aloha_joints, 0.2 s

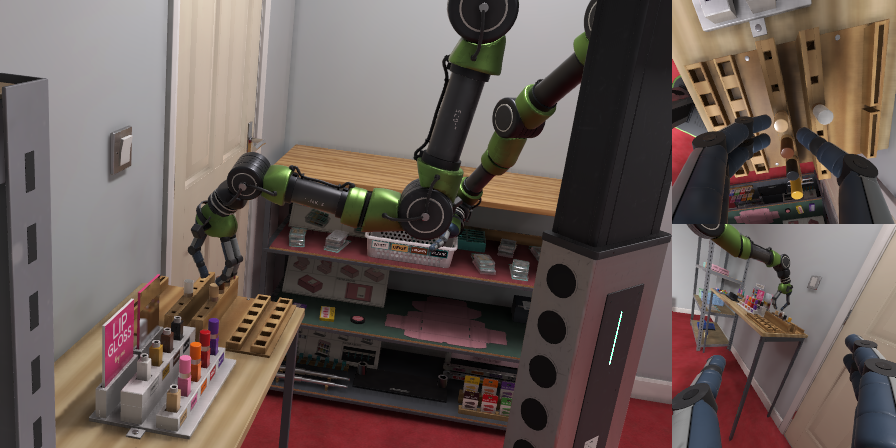R joints 11 40 1 40 -107 -84, 469 -91 113, -3 100 1, 90 2 43, 126, tips 0 -75 146, 12 74 147, -12 74 147. L joints 45 1 98 14 -62 159, 422 531 107, 0 0 -100, 89 45 0, 27, tips 0 22 145, 12 -22 147, -12 -22 147. Torso joints 800. Base. Camera -835 1248 705, 74 -60 -31, -61 -79 10
[0.791, 0.026, 1.713, 0.238, -1.075, 2.773, 0.22, 0.000, 0.022, 0.145, 0.012, -0.022, 0.147, -0.012, -0.022, 0.147, 0.199, 0.699, 0.020, 0.700, -1.864, -1.474, 1.00, 0.000, -0.075, 0.146, 0.012, 0.074, 0.147, -0.012, 0.074, 0.147, 0.800, 0.000, 0.000, 0.000]

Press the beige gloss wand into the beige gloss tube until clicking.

[0.792, 0.025, 1.711, 0.241, -1.071, 2.771, 0.21, 0.000, 0.022, 0.145, 0.012, -0.022, 0.147, -0.012, -0.022, 0.147, 0.199, 0.698, 0.024, 0.701, -1.866, -1.472, 1.00, 0.000, -0.075, 0.146, 0.012, 0.074, 0.147, -0.012, 0.074, 0.147, 0.800, 0.000, 0.000, 0.000]
